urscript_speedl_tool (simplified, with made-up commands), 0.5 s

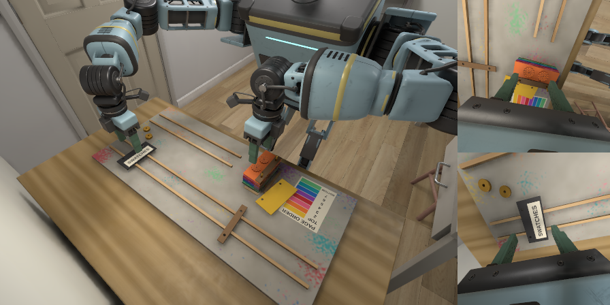R -307 482 514, -1 100 3, 79 3 -61, 69. L 77 444 436, -3 100 0, 60 2 80, 62. Base. Camera 561, -1 72 70, 100 2 0

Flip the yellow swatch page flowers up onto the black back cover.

right: speedl(in_tool([0.000, 0.000, 0.000, 0.00, 0.00, 0.00]), a=5)
right: rq_move(94)
left: speedl(in_tool([-0.090, -0.086, -0.001, -0.02, -0.03, -1.70]), a=5)
left: rq_move(94)
set_base([0.000, 0.000, 0.000])
